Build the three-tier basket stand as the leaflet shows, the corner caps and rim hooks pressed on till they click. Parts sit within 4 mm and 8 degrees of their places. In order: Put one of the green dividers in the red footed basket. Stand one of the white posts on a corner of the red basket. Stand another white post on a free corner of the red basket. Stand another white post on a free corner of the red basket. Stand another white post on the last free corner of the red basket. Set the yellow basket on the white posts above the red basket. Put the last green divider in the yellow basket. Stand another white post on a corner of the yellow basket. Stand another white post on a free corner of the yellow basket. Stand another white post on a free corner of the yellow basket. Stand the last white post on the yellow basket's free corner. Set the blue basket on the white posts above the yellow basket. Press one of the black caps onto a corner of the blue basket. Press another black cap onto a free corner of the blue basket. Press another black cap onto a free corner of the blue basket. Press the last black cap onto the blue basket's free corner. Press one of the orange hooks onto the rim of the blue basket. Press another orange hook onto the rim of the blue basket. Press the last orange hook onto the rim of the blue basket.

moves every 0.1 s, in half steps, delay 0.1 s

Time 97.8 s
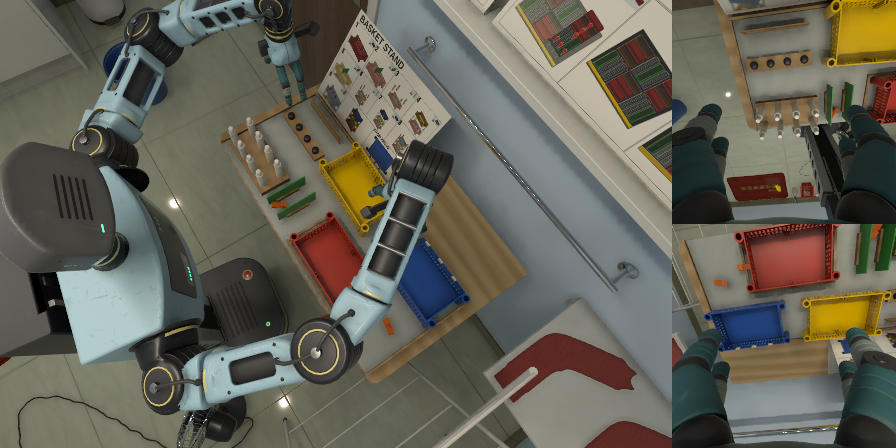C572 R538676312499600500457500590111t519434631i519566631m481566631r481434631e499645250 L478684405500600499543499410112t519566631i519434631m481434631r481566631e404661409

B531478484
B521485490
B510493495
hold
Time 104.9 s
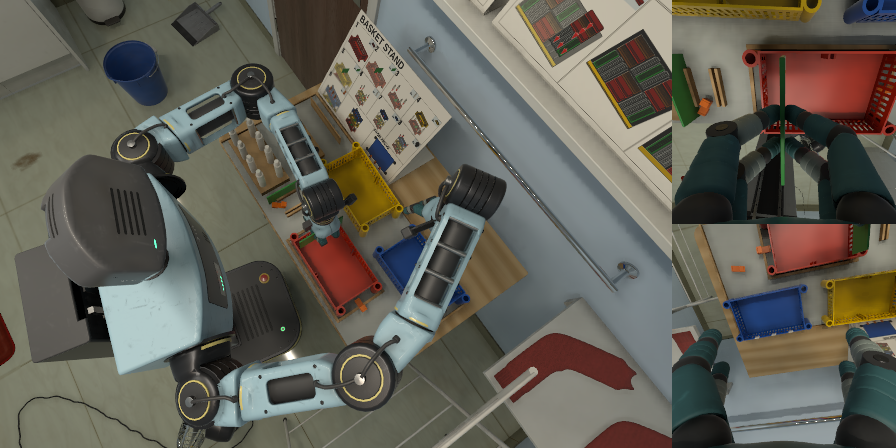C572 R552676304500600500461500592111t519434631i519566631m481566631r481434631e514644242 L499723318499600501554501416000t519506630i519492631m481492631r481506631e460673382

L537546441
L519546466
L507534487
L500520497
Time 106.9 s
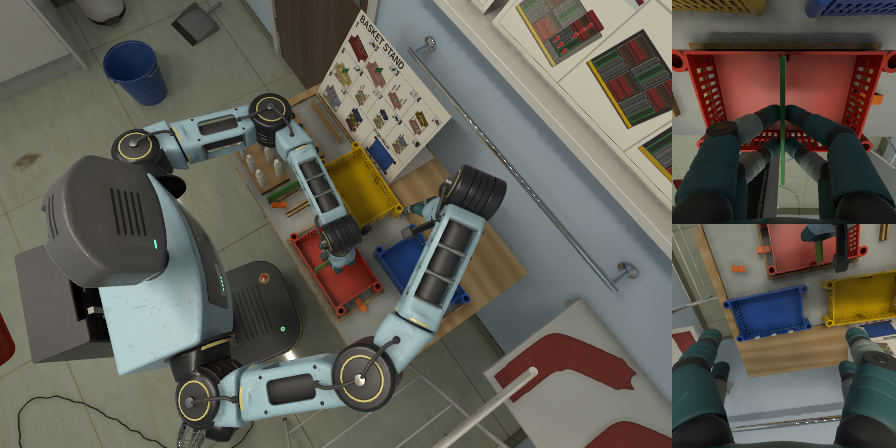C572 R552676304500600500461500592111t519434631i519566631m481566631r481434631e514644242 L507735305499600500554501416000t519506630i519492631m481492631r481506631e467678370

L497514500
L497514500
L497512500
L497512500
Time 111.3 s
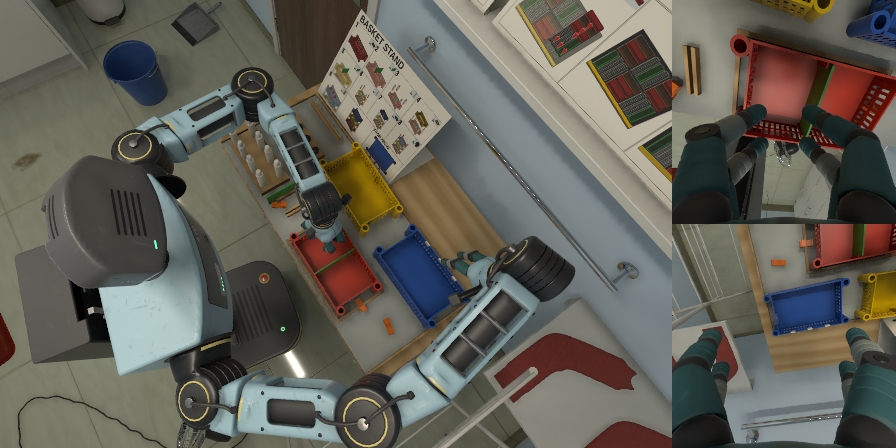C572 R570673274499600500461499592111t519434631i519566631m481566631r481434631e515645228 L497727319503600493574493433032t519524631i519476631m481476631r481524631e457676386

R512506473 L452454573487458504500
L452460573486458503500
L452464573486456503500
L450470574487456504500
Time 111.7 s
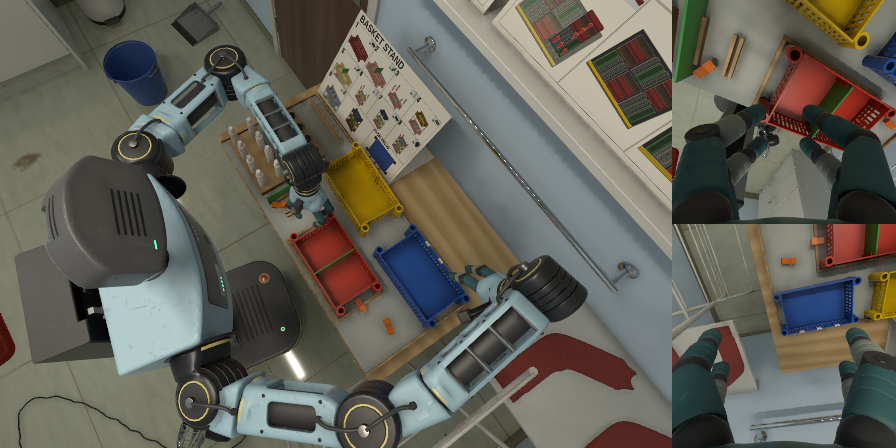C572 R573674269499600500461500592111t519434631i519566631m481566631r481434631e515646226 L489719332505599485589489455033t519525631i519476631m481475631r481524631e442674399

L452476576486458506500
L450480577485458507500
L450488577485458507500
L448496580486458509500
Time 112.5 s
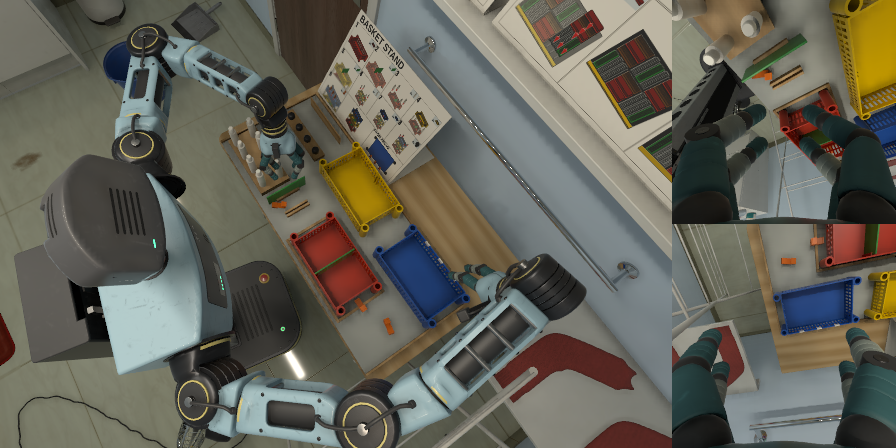C572 R572674270500600500461500592111t519434631i519566631m481566631r481434631e515646226 L473716359509595472600492504033t519525631i519476631m481475631r481524631e400672409

L460574564486464509500
L473584546490470507500
L485584524494482506500
L492576509
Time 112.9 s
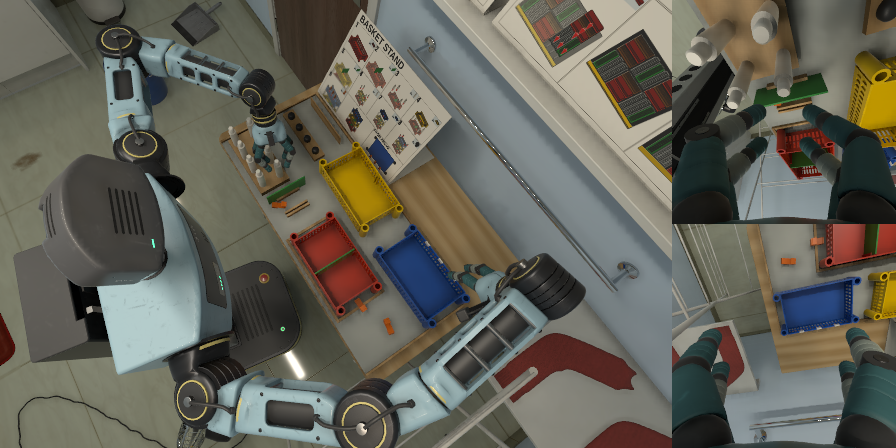C572 R572674270500600500461500592111t519434631i519566631m481566631r481434631e515646226 L465730372511593464596499529033t519525631i519476631m481475631r481524631e385671406

L497558500
L497540497
L497522497
hold
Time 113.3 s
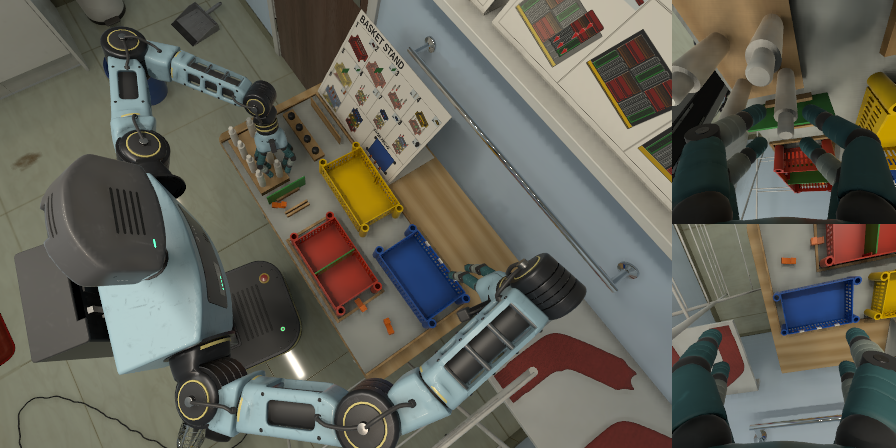C572 R572674270500600500461500592111t519434631i519566631m481566631r481434631e515646226 L465740372511593464595501531033t519525631i519476631m481475631r481524631e385672406

hold
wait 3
L500498497
R496498496
L500498497
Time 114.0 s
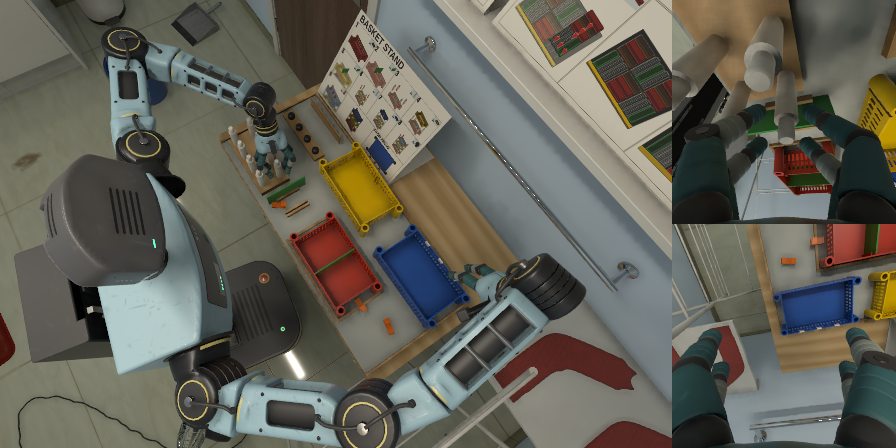C572 R572674270500600500461500592111t519434631i519566631m481566631r481434631e515646226 L465741372511593464595500531033t519525631i519476631m481475631r481524631e385672406

hold
R497500497
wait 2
L500500497
Lt500495500i500505500m500506500r500494500
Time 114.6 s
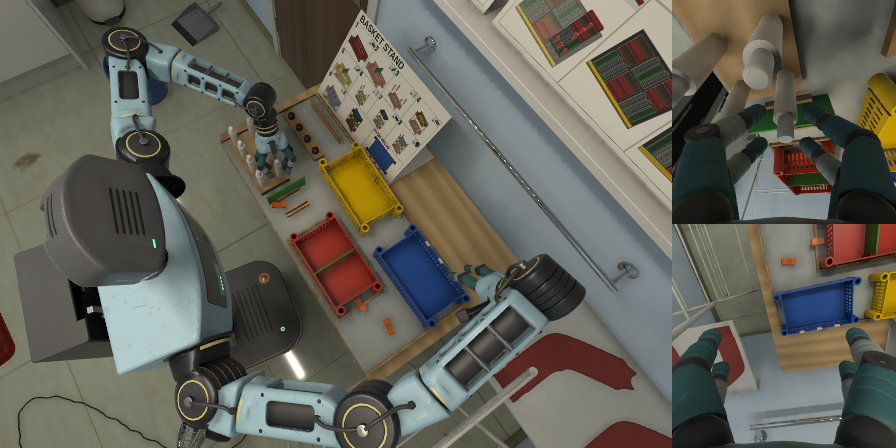C572 R572674270500600500461500592111t519434631i519566631m481566631r481434631e515646225 L465741372511593464595500531033t519525631i519476631m481475631r481524631e385672406

Lm500510500
Lt500495500m500505500r500494500
Lt500495500i500505500m500505500r500494500
Lt500495500i500505500m500503500
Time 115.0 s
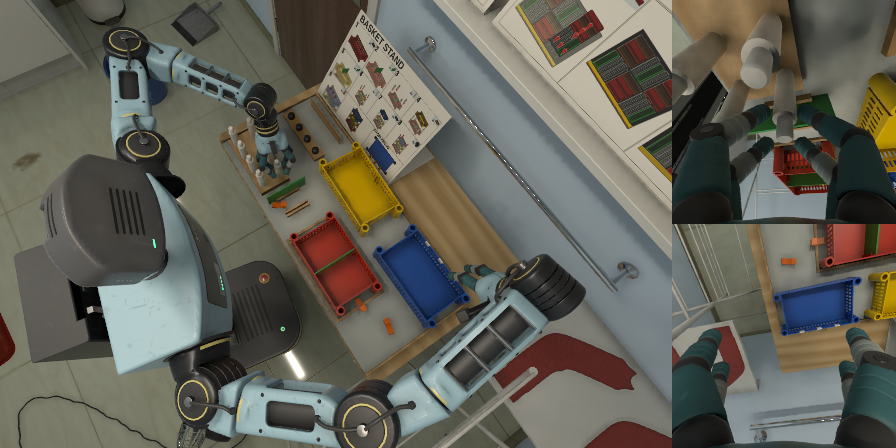C572 R572674270500600500461500592111t519434631i519566631m481566631r481434631e515646225 L465741372511593464595500531023t519520631i519480631m481482631r481519631e386673407

Lt500496500i500505500
Lt500495498i500507497m500508497r500492497
Lt500490495i500516493m500515493r500484493
L499496499t500488495i500518492m500517493r500483492
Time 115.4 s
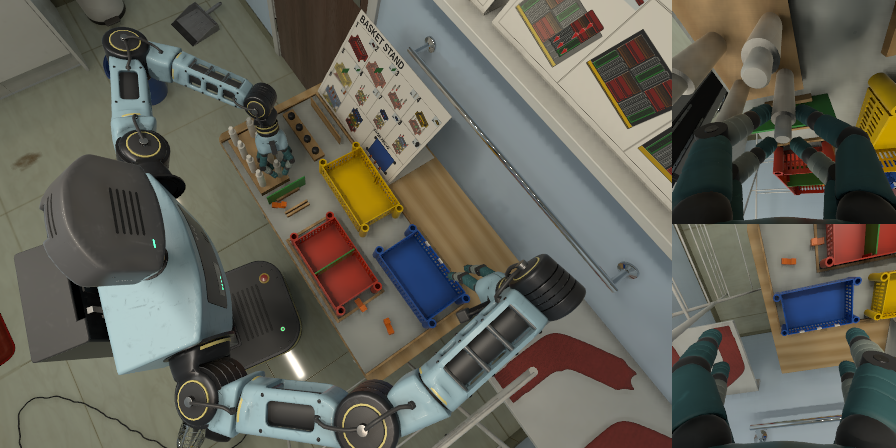C572 R572674270500600500461500592111t519434631i519566631m481566631r481434631e515646225 L465741372511593464595500531018t519516631i519483631m481487630r481512630e386673407

L499484499t500490496i500516494m500510496r500489495
L500466497t500489496i500517493m500508497
L503446494m500507497
L510432487
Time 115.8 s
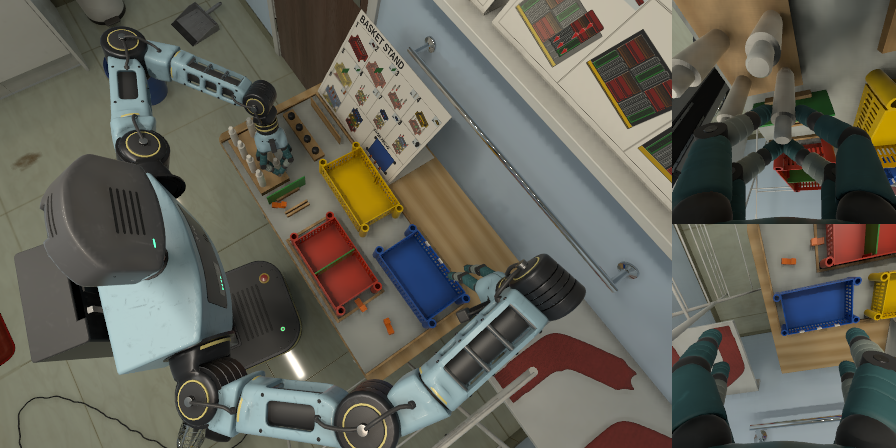C572 R572674270500600500461500592111t519434631i519566631m481566631r481434631e515646225 L465737372511593464595500531016t519516630i519484631m481494627r481506628e385672406

L526428464
L546430441t500490497i500516494r500493497
L564442420e595514520
L573456407e616512515
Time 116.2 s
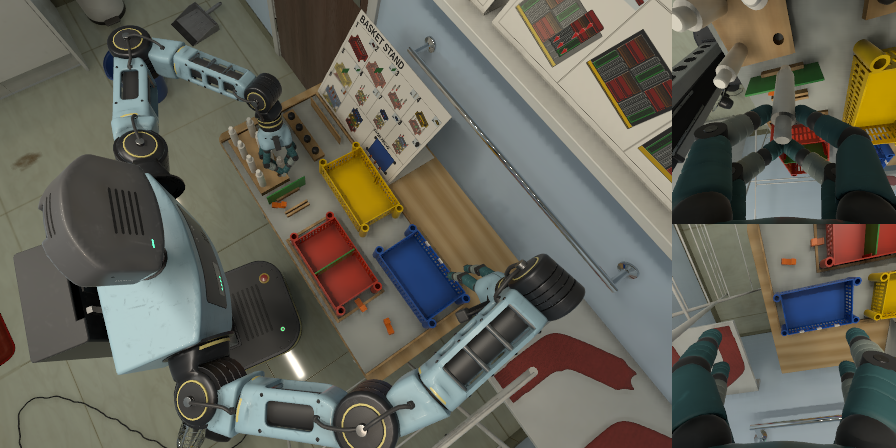C572 R572674270500600500461500592111t519434631i519566631m481566631r481434631e515646225 L471724365511593465595500531016t519516630i519484631m481494628r481506628e390672408

L579470401i500515495m500505498r500494498
L579478398t500491497i500514495m500504498r500495498
L579484398t500492497i500513495r500496498
L579488398t500493498i500512496m500503499r500497499
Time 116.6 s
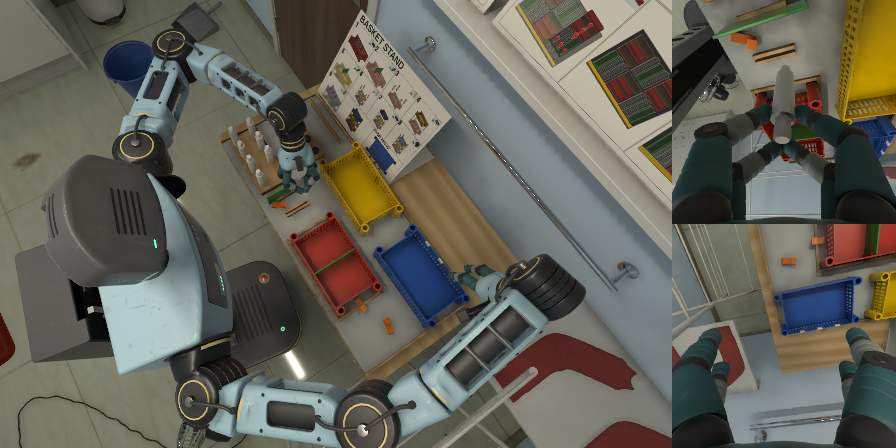C572 R572674270500600500461500592111t519434631i519566631m481566631r481434631e515646226 L485719348510593465595501530016t519515631i519483631m481494628r481506628e413675409

L580492397t500494498i500511496m500502499r500498499
L580494397m500501500e618502450
L580496397t500494498i500510497r500499499e615494439
L580498397m500501500
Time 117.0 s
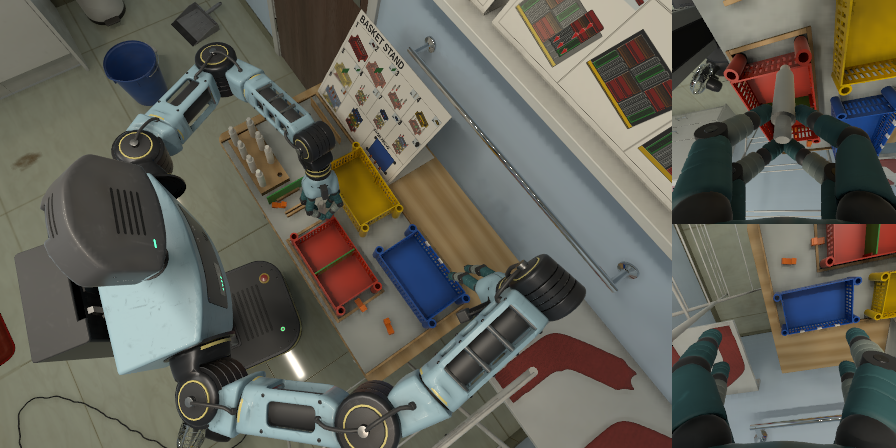C572 R572674270500600500461500592111t519434631i519566631m481566631r481434631e515646225 L500718329510593465595502530017t519516631i519483631m481493628r481506628e436676402

L579500398t500495498i500509497m500501500r500499500
L580498400r500499500
L580500400
L580502400499498496500
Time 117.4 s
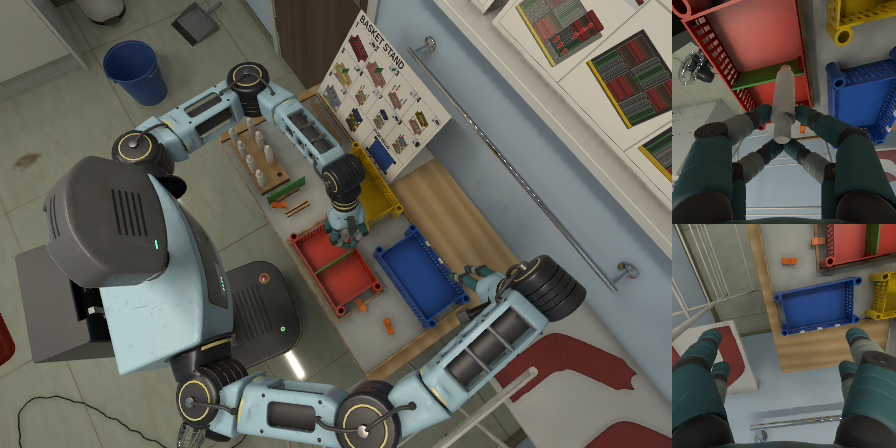C572 R572674269500600500461500592111t519434631i519566631m481566631r481434631e515646225 L515718311509593465595502530017t519516631i519483631m481493629r481507629e455675388

L580504400
L579506401t500494498i500511496r500498499
L572508411
L558512425
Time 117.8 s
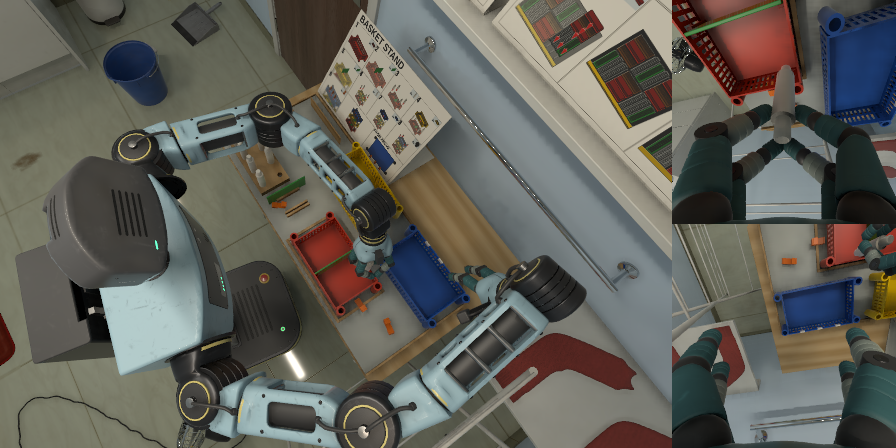C572 R572674269500600500461500592111t519434631i519566631m481566631r481434631e515646225 L530718292510593465595502530017t519516631i519483631m481493629r481507629e468674368

L539518451
L521522476
L508518494
L501510501500500497500
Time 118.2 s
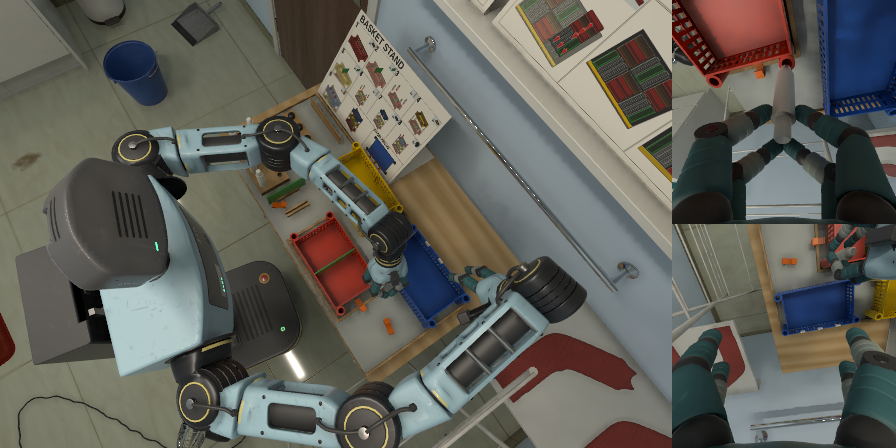C572 R572674269500600500461500592111t519434631i519566631m481566631r481434631e515646225 L537722284510593465595501531017t519516631i519483631m481493629r481507628e473674354

L499502501
hold
hold
hold
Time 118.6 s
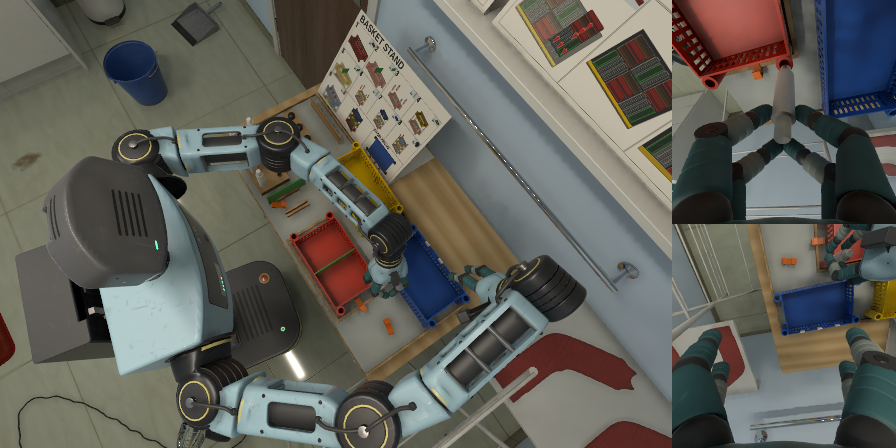C572 R572674269500600500461500592111t519434631i519566631m481566631r481434631e515646225 L537722284511593465595500531017t519516631i519483631m481493629r481507628e473675353

hold
L496498504
L494498506
hold
hold
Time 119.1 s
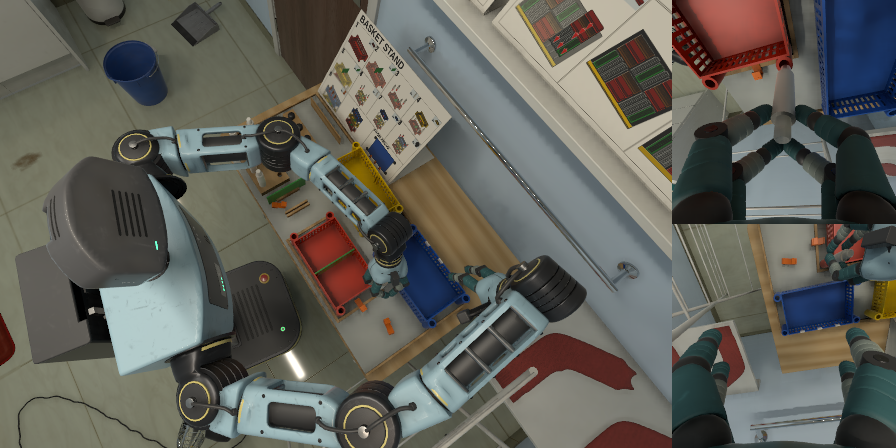C572 R572674269500600500461500592111t519434631i519566631m481566631r481434631e515646225 L537722284511593465595500531017t519516631i519483631m481493629r481507628e473675354

hold
L497500500
L499502501499500501500
L497506503497502506500
L497508503
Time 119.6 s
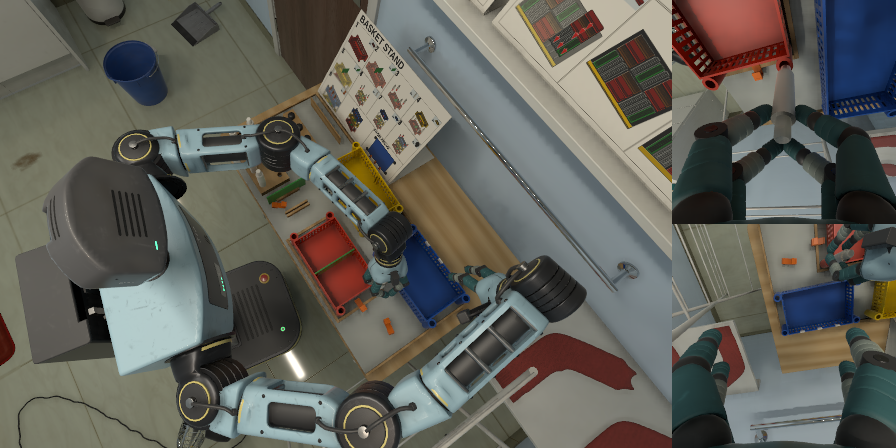C572 R572674269500600500461500592111t519434631i519566631m481566631r481434631e515646225 L537723284511593464595501531017t519516631i519483631m481493629r481507628e473675354

L497510503
L496512501
L496512501
L496512501
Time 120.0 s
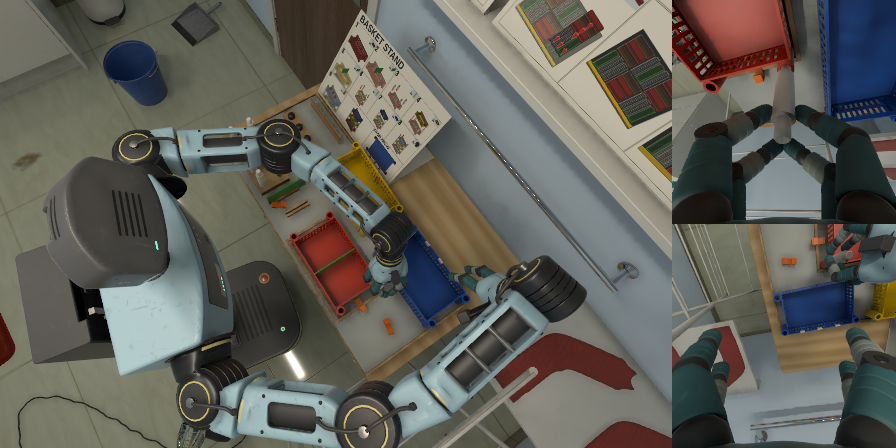C572 R572674269500600500461500592111t519434631i519566631m481566631r481434631e515646225 L537725284508593463595503530017t519516631i519483631m481493629r481507628e473676353

L496512501
L496512501
L497512500
L499512501
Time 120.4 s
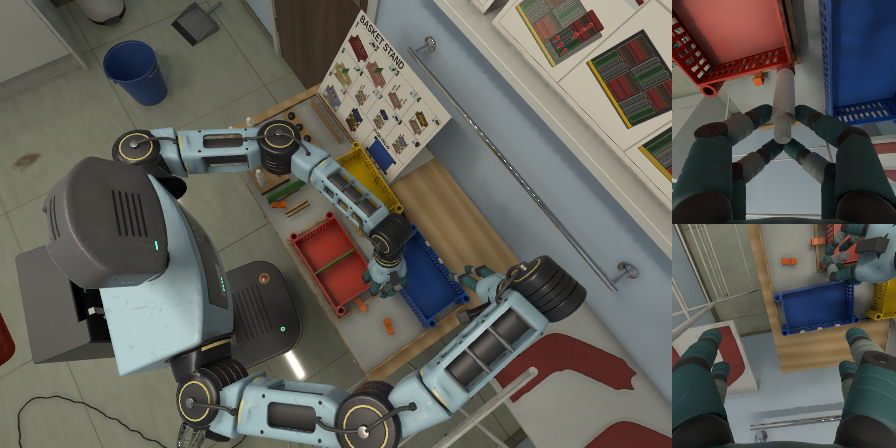C572 R572674269500600500461500592111t519434631i519566631m481566631r481434631e515646225 L537727284508593463595503530017t519516631i519483631m481493629r481507628e473677353

L497512500
L496508501
hold
Li500511496m500502499r500498499
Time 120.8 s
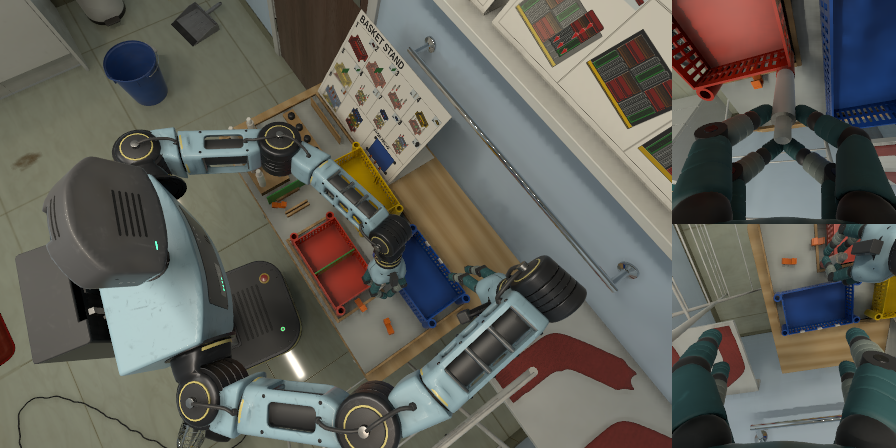C572 R572674269500600500461500592111t519434631i519566631m481566631r481434631e515646225 L537729284508593463595503530017t519516631i519483631m481493629r481507628e473678353

hold
Lr500497499
Lt500495499i500509497r500498499
Lt500498500i500503499m500501500r500499500
Lt500501500i500499500m500499500r500501500
Lt500503500i500497500m500496500r500504500
Lt500505500i500495500m500494500r500506500
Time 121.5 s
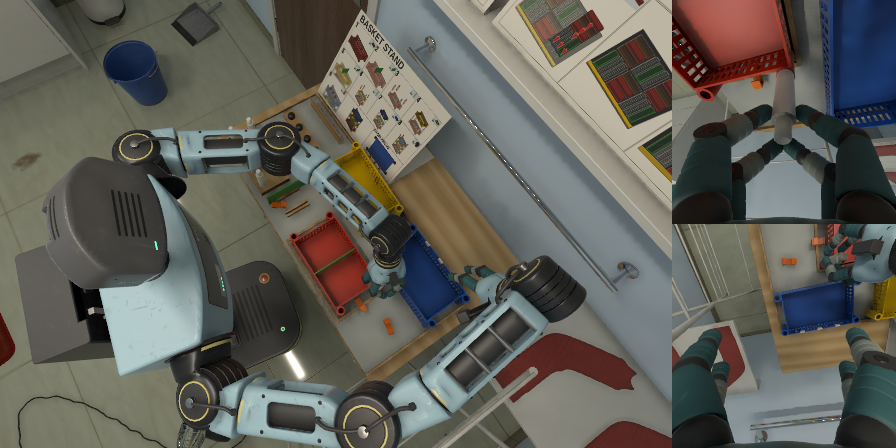C572 R572674269500600500461500592111t519434631i519566631m481566631r481434631e515646225 L537729284508593464595503530019t518517631i519482631m481492629r481507629e472678353

Lt500508500i500491500m500487502r500513502
Lt500505500i500495500m500488502r500513502
Lm500490502r500511502
Lm500494501
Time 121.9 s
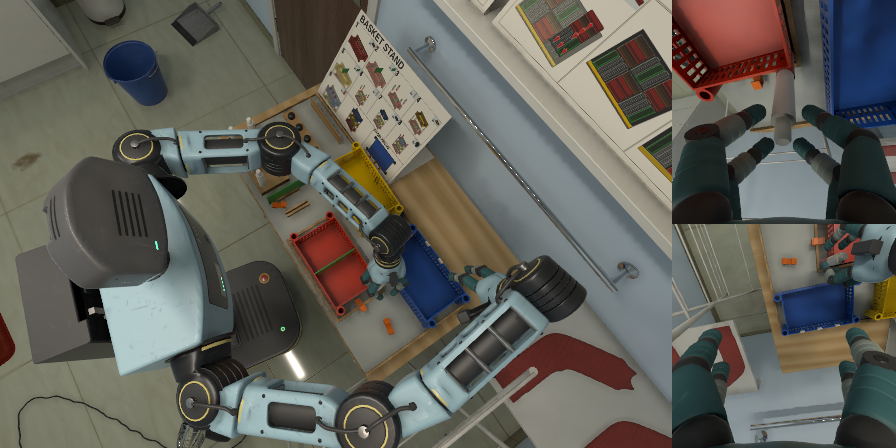C572 R572674269500600500461500592111t519434631i519566631m481566631r481434631e515646225 L537730284508593463595503530033t518524631i519475631m481481630r481519630e472679353

hold
L499496501
L497486500r500501500
L496470501m500499500
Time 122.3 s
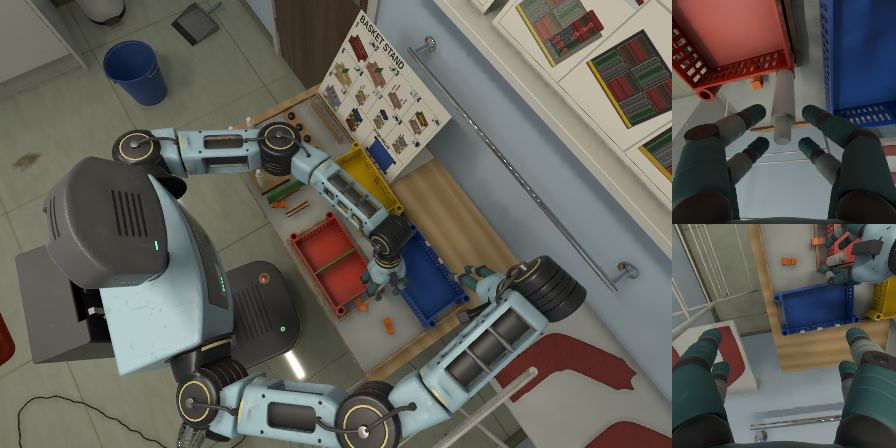C572 R572674269500600500461500592111t519434631i519566631m481566631r481434631e515646225 L537729284508593463595503530033t518524631i519476631m481477631r481523631e472679353

L494454503
L490444507m500499500r500501500
L471444525500504500500
L447452546500506500500
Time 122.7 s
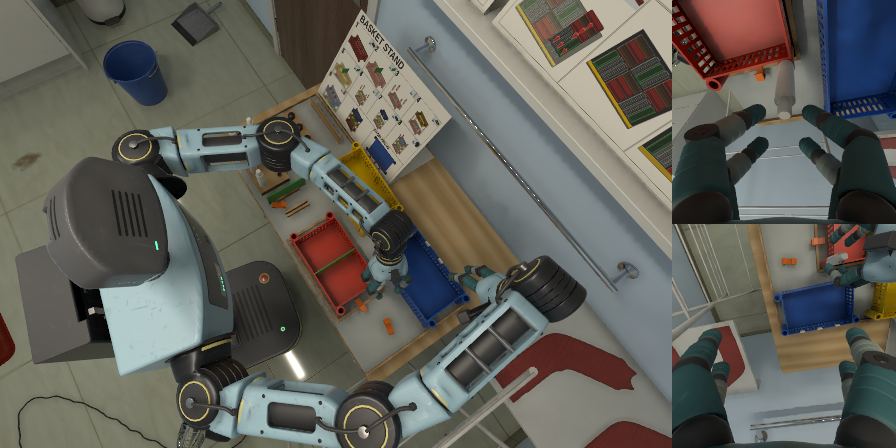C572 R572674269500600500461500592111t519434631i519566631m481566631r481434631e515646225 L537723285509593463595503530033t518524631i519476631m481476631r481524631e473675354

L426460568500510500500
L412466582500512500500
L404472588501516501500
L400480589501516501500
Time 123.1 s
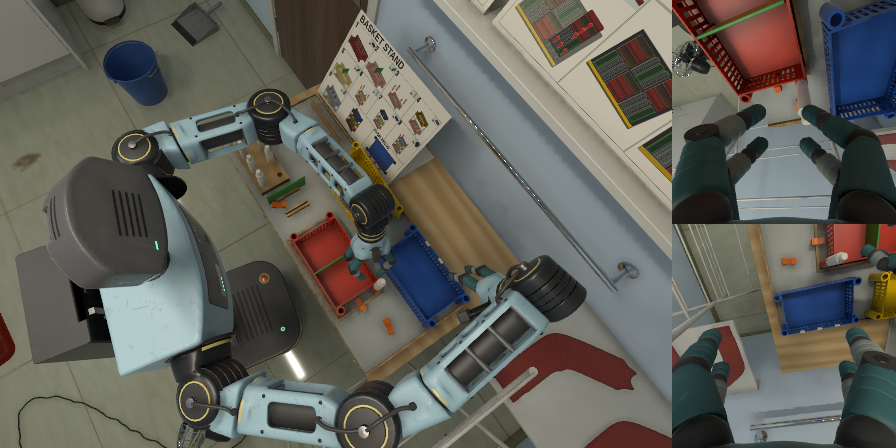C572 R572674269500600500461500592111t519434631i519566631m481566631r481434631e515646225 L526715295508593463597502525033t518524631i519476631m481476631r481524631e468673369

L400486587501518501500
L400492589501518501500
L400498589501520504500
L398504591501520504500
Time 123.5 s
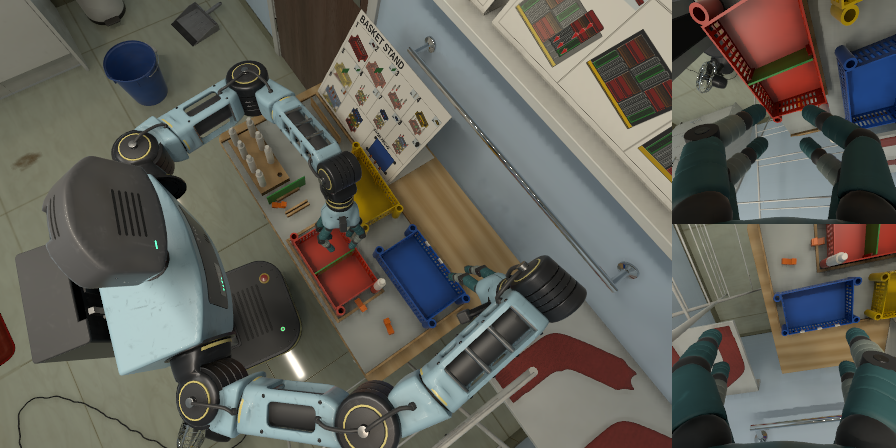C572 R572674269500600500461500592111t519434631i519566631m481566631r481434631e515646225 L506711313505593463599500514033t518524631i519476631m481476631r481524631e455673388

L400508589500520503500
L400514589501520501500
L400518589501522501500
L400524587500522503500
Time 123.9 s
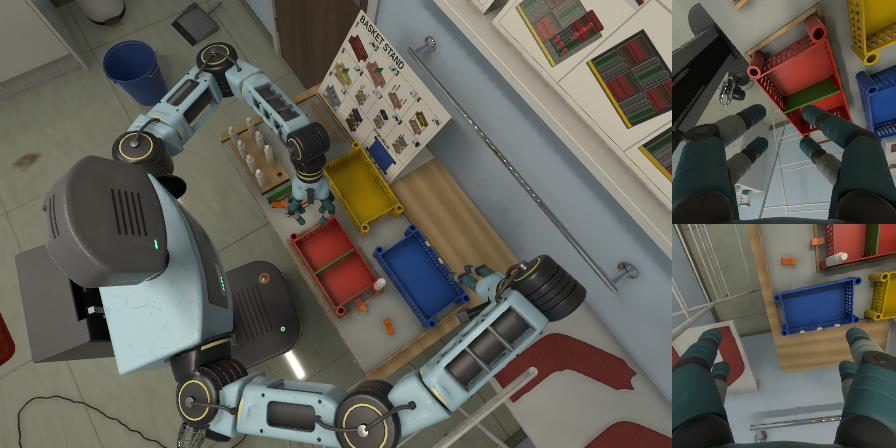C572 R572674269500600500461500592111t519434631i519566631m481566631r481434631e515646225 L489713329501593463600500503033t518524631i519476631m481476631r481524631e437675401

L403528587500520503500
L403532587500518503500
L404538585501518501500
L405542584501518501500
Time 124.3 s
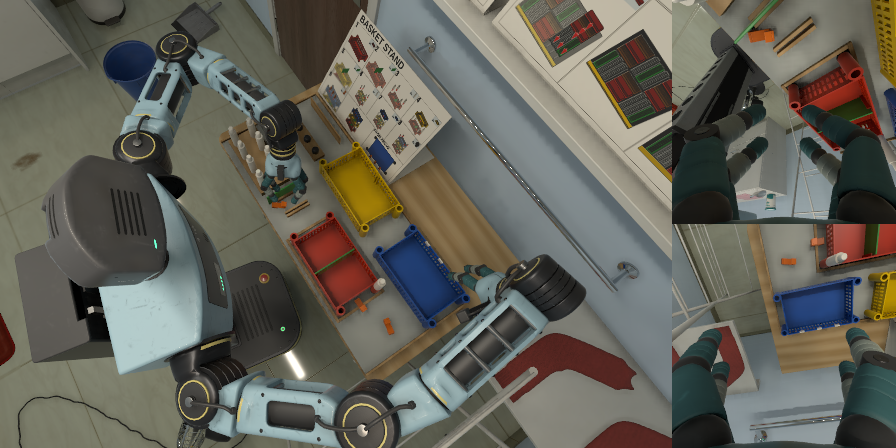C572 R572674270500600500461500592111t519434631i519566631m481566631r481434631e515646226 L474717343498593463600500492033t518524631i519476631m481476631r481524631e414676409

L408546581500516503500
L414550578499514501500
L428548564499510501500
L446548548501508501500
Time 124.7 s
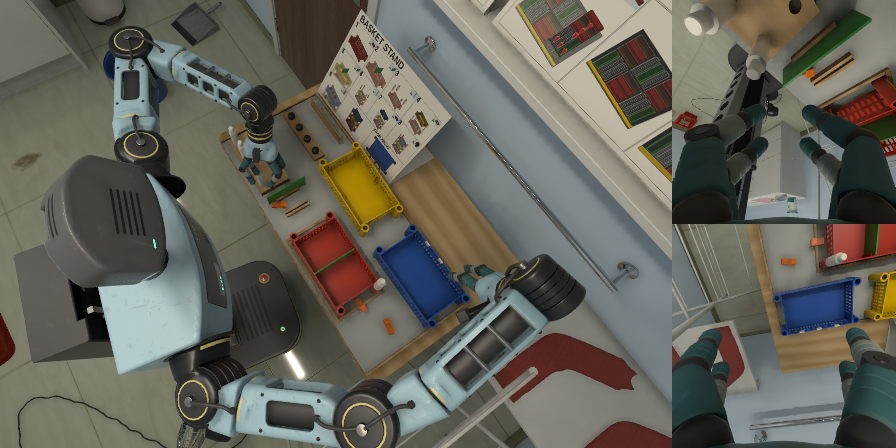C572 R572674270500600500461500592111t519434631i519566631m481566631r481434631e515646226 L456727359494592462598499482033t518524631i519476631m481476631r481524631e390673408

L469554526
L487560510
L496554501
L496540499
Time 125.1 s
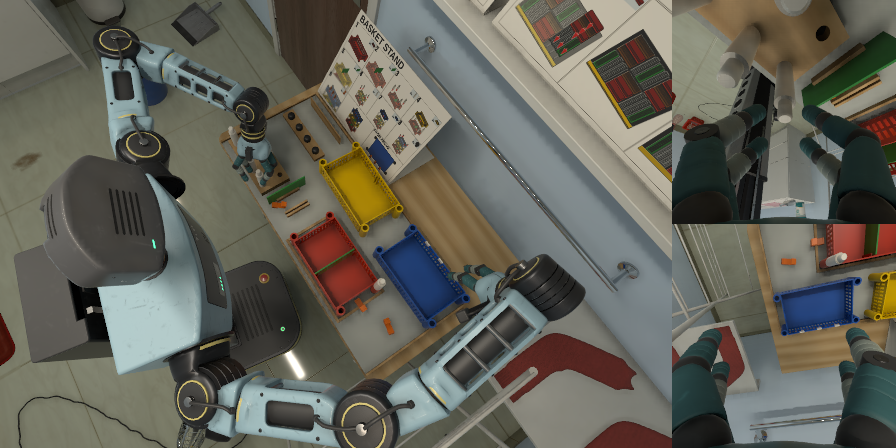C572 R572674270500600500461500592111t519434631i519566631m481566631r481434631e515646226 L451735364492593463598500479033t518524631i519476631m481476631r481524631e383671406

L497522497
hold
hold
hold
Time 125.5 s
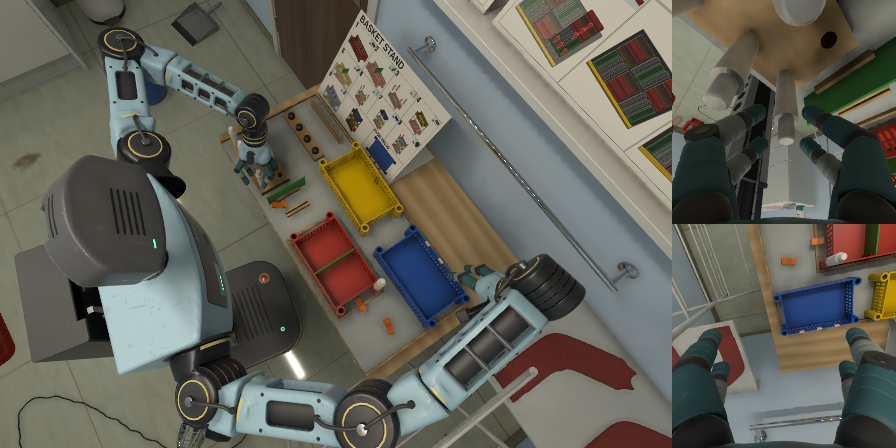C572 R572674270500600500461500592111t519434631i519566631m481566631r481434631e515646226 L450741364492593463598500479033t518524631i519476631m481476631r481524631e383672406

hold
hold
hold
L500498497
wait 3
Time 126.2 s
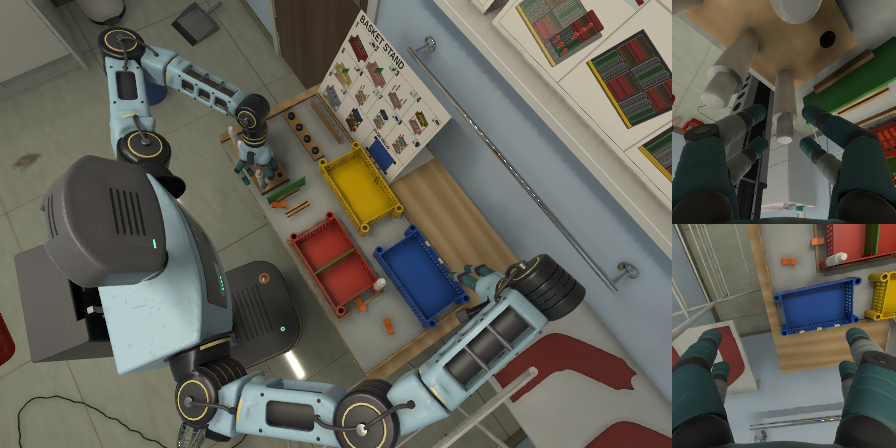C572 R572674270500600500461500592111t519434631i519566631m481566631r481434631e515646226 L451741364492593463598500479033t518524631i519476631m481476631r481524631e384672406

L499500499t500495500i500505500m500505500r500495500
Li500510500m500510500r500490500
Lt500495500i500504500m500504500r500496500
Lt500495500i500505500m500505500r500496500
Lt500495500i500504500m500503500r500497500
Lt500494498i500511497m500511497r500489497
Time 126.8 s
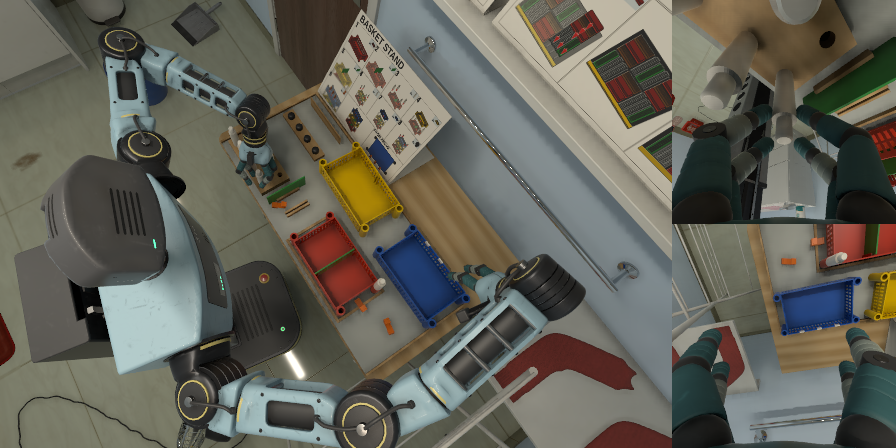C572 R572674270500600500461500592111t519434631i519566631m481566631r481434631e515646226 L451741364492593463598500479020t518518631i519482631m481483631r481518631e384672406

Lt500486493i500524489m500523489r500476489
Lt500480490i500531483m500529484r500471484
L499496499t500484492i500526486m500518490r500482490
L499484499t500484494i500525488m500514493r500486493
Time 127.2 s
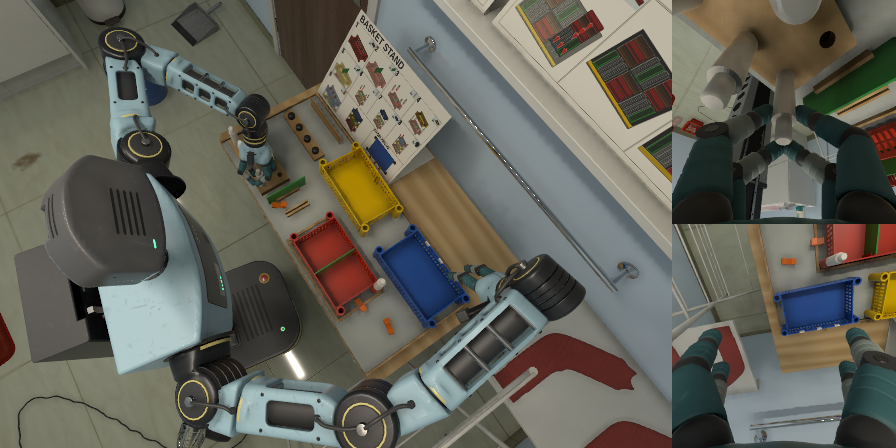C572 R572674270500600500461500592111t519434631i519566631m481566631r481434631e515646226 L451741364492593463598500479015t518516630i519484631m481495627r481505627e384672406

L500468497t500486495i500524489m500512494r500488494
L501448493i500523489
L505432486t500486495i500522490m500511495r500489495
L519426463t500487495i500521491m500510495r500490495
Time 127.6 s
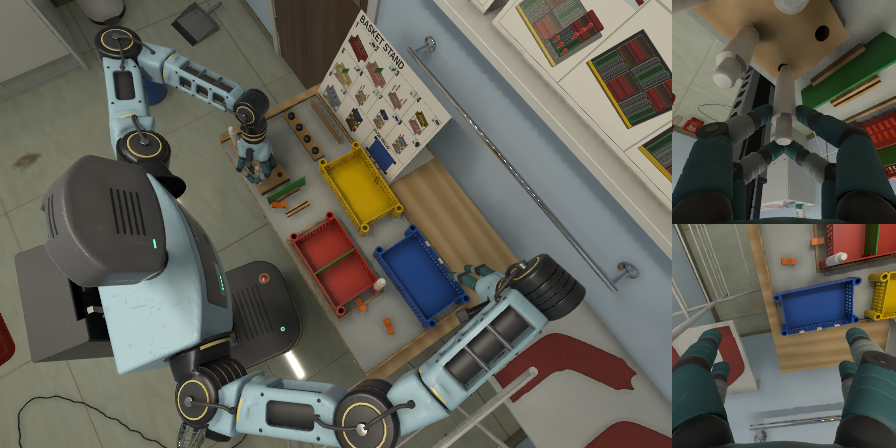C572 R572674270500600500461500592111t519434631i519566631m481566631r481434631e515646226 L451734363492593464598500479016t518516630i519484631m481495627r481506627e383671406

L536430437
L552442414t500488496i500520492m500509496r500491496e602522524
L562456398t500489496i500519492m500508496r500492496
L566470391
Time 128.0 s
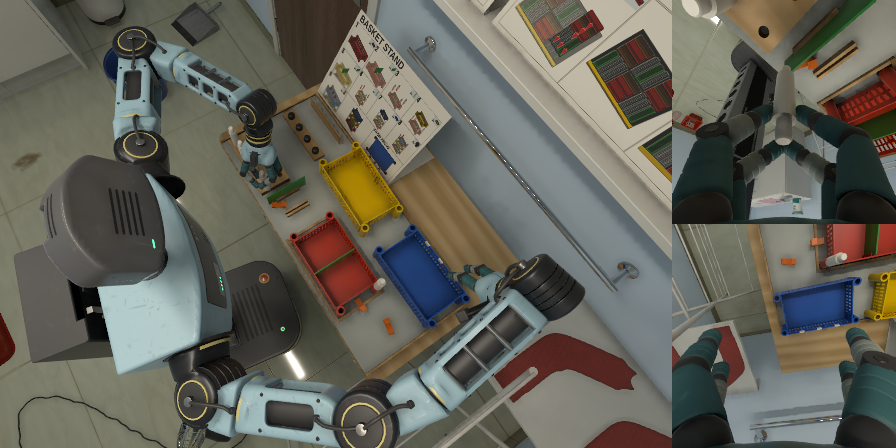C572 R572674270500600500461500592111t519434631i519566631m481566631r481434631e515646226 L458723352492593464598500479016t518516630i519484631m481494627r481506627e392673408

L564478387i500518493m500507497r500493497
L566484386t500490497i500517493
L564488384r500494497
L566490386m500506497e639508451
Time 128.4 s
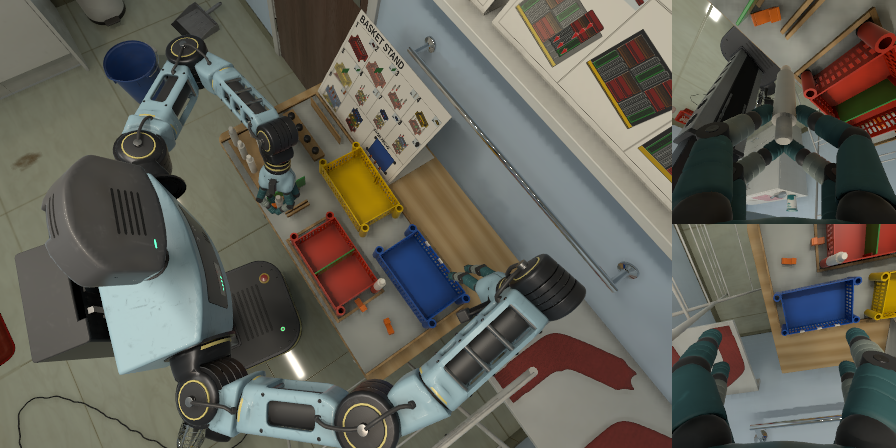C572 R572674270500600500461500592111t519434631i519566631m481566631r481434631e515646226 L470719333491593464598501479016t518516630i519484631m481494628r481506628e419678408

L566492386i500516494e629502441
L567496387t500491497i500515494m500505498r500495498
L564498387m500504498r500496498
L564498387t500492497i500514494
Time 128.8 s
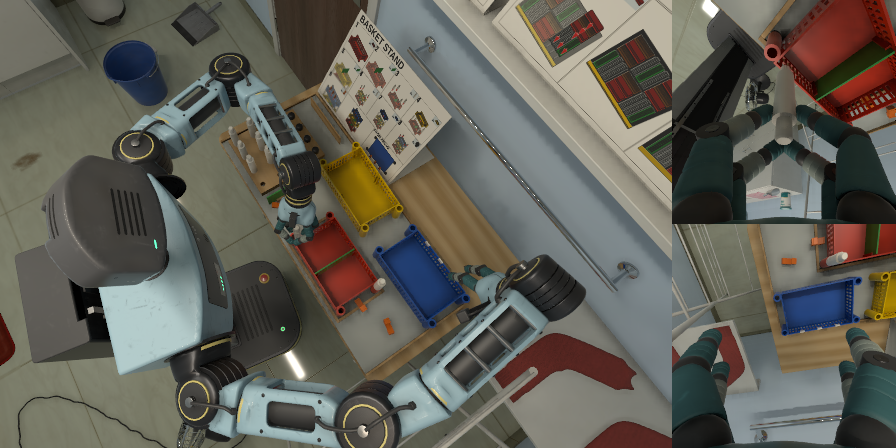C572 R572674269500600500461500592111t519434631i519566631m481566631r481434631e515646225 L483718312491593464598501479016t518516631i519484631m481494628r481506628e444678397

L564498387i500514495m500503499r500497499
L566500389499500496500i500513495
L566502389
L566504389
